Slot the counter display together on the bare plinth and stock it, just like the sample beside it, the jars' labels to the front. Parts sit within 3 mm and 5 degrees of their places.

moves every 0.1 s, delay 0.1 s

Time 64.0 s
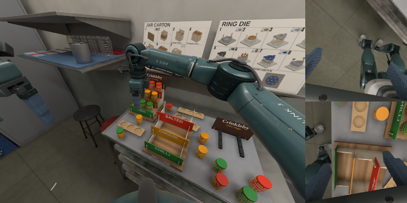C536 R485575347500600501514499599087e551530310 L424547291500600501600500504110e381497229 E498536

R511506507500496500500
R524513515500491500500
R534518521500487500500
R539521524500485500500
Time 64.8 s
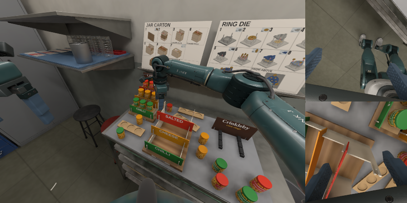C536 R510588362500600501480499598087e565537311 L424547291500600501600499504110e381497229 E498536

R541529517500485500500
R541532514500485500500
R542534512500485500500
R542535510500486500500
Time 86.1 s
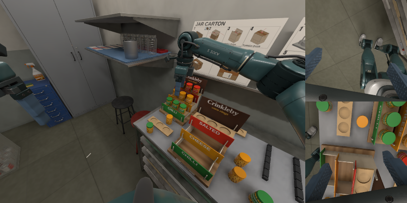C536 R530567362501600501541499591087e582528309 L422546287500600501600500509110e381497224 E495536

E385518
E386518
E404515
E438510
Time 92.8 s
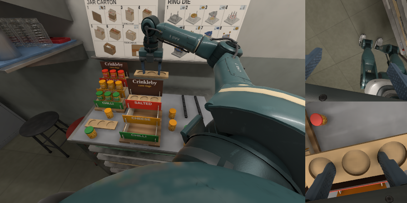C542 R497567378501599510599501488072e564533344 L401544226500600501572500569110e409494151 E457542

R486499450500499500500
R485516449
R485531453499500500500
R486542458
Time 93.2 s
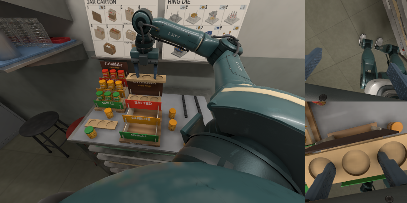C542 R491565357501599511599501489072e563532344 L401544226500600501572500569110e409494151 E457542

R488548464
R491549474
R493544485e495511502
R497535495e498508501
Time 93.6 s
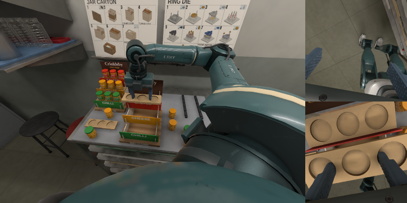C542 R486585341501599510599501489072e561538345 L401544226500600501572500569110e409494151 E457542

R499524500
R500511501
hold
R500499500
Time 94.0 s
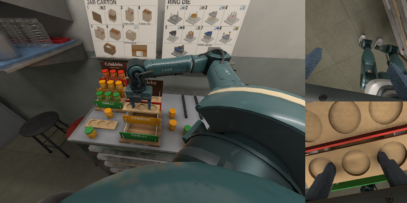C542 R485597340500600510599501489072e560541345 L401544226500600501572500569110e409495151 E457542

hold
hold
R500503498
R500507497
R500512499
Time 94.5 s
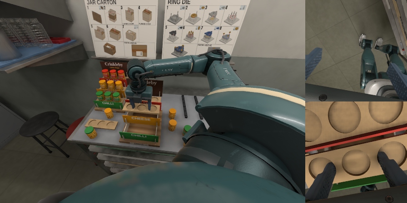C542 R485597339500600510599501489072e560541345 L401544226500600501572500569110e409495151 E457542

R500516501
R500516502
R500515500
R500513500
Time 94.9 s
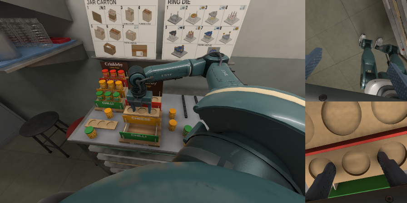C542 R485604339500600509599501489072e560543345 L401544226500600501572500569110e409495151 E457542

R500510499
R500508499
R500506500
R500504500
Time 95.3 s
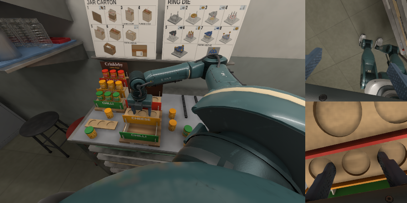C542 R485608339500600510599501490072e560545345 L401544226500600501572500569110e409495151 E457542

hold
hold
R500500500500500500512
hold
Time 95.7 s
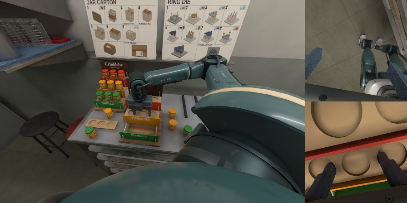C542 R485609339500600509599501489073e559545345 L401544226500600501572500569110e409495151 E457542

hold
hold
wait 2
R500498500
R498491499
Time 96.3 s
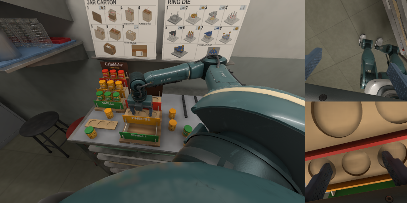C542 R485609339500600509599501489084e559545345 L401544226500600501572500569110e409495151 E457542

R493485499
R479486501
R464490504499499500500e465495507 Le500501500
R450494506497499500500e452496507
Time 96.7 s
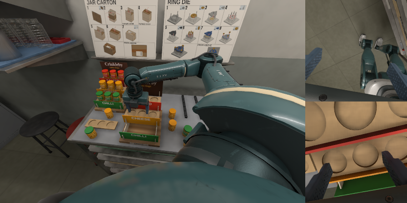C542 R478603339500600509599501490084e555544347 L401544226500600501572500569110e408495151 E457542

R440497507497499500500e442498504
R436502506498499500500e438501499
R437508505498499500500e439506493
R440520502498500501500
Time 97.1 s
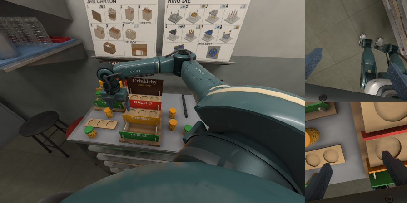C542 R453602342501600505600500491084e531542348 L401543226500600501572500569110e409494151 E457542

R444531499498500501500
R451537497498501501500
R457536496499501502500
R467529497
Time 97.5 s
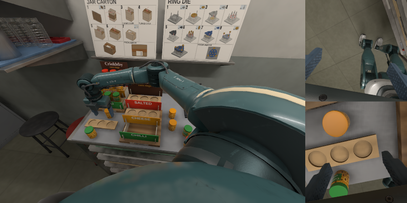C542 R429616341500600501600500490084e506549341 L401544226500600501572500569110e409494151 E457542

R477520498500500501500
R488511499
R497504500
hold
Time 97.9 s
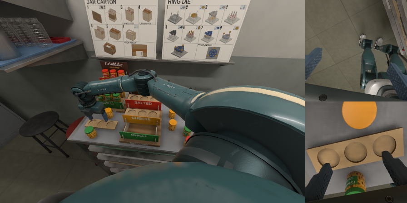C542 R420623340499600501600501490084e495555333 L401544226500600501572500569110e409494151 E457542

hold
hold
R499513500500500500503
R499525501
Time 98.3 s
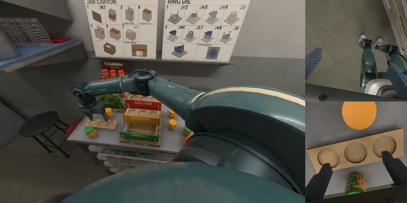C542 R420624340499600501600501490084e495555334 L401544226500600501572500569110e409495151 E457542

R500526500
R500518501
R500510500
hold
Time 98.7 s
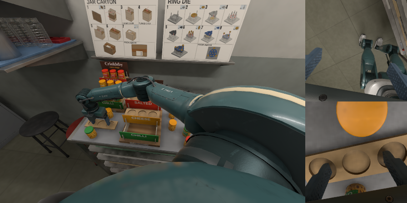C542 R420634340499600501600501490087e493560331 L401544226500600501572500569110e409495151 E457542

hold
hold
R500500500500500500481
hold
hold
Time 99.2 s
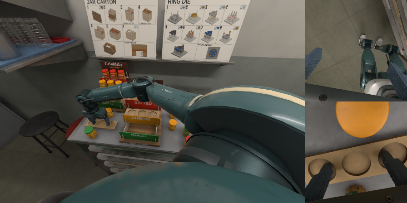C542 R420634340499600501600501490080e493560331 L401544226500600501572500569110e409495151 E457542

hold
hold
hold
R502490500500500500495
R504473499
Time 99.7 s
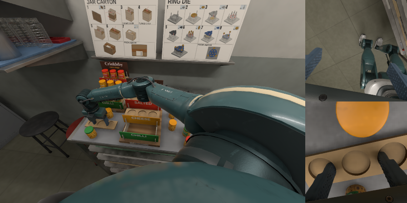C542 R420633340499600501600501490072e493560331 L401544226500600501572500569110e409495151 E457542

R508457497
R515446493500500499500
R522443489500499498500
R527447486
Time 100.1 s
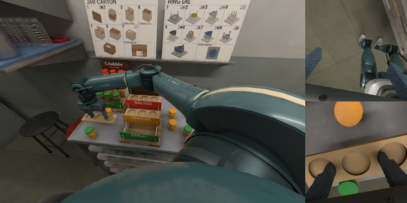C542 R425613338499600501600501490072e500551337 L401544226500600501572499569110e409495151 E457542

R534458484
R543472483
R551486481
R557497479499500500500
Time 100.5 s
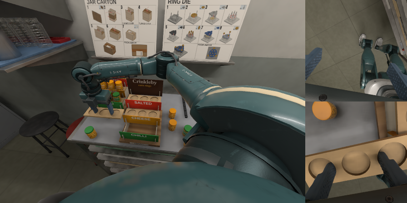C542 R442597331500600502600500491072e514542344 L401544226500600501572499569110e409495151 E457542

R560503479499501501500
R562507480
R558511484499501499500e553501501
R552515490499501499500
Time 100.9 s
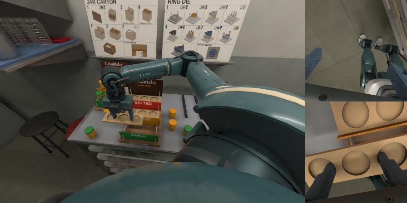C542 R468599323498600501600502490072e537543348 L401544226500600501572499569110e409495151 E457542

R540518496
R524520501
R510515502
R503507501
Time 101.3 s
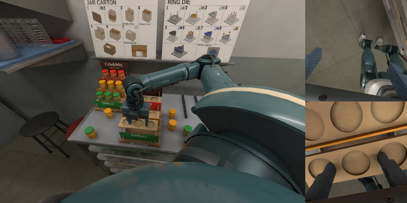C542 R483607321499600500599501489072e554546347 L401544226500600501572499569110e408495151 E457542

hold
R500500500
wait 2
R499503498
R499507497
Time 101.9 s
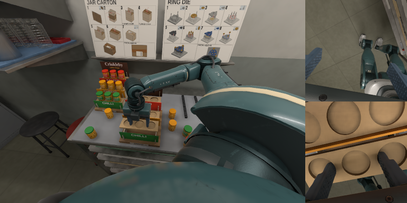C542 R483608322499600501599501489072e555546346 L401544226500600501572500569110e409495151 E457542

R500512499
R501516502
R500517502
R500516501
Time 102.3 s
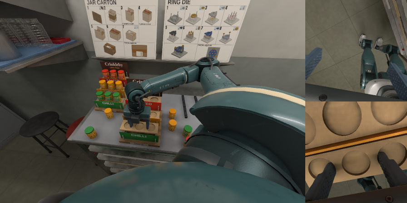C542 R483613321499600500599501490072e555548346 L401544226500600501572500569110e409495151 E457542

R500512500
R500510499
R500508499
R500506500
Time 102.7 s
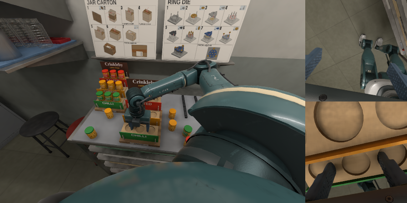C542 R483619321499600500599501490072e554551346 L401544226500600501572500569110e409495151 E457542

R500504500
hold
R500501500
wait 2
R500501500500500500512
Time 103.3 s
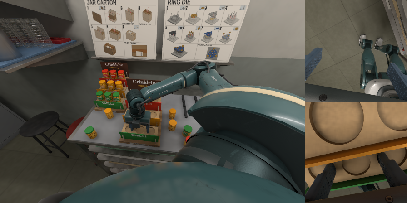C542 R483620321499600500599501489072e554552346 L401544226500600501572500569110e409495151 E457542

hold
hold
hold
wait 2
R500491500
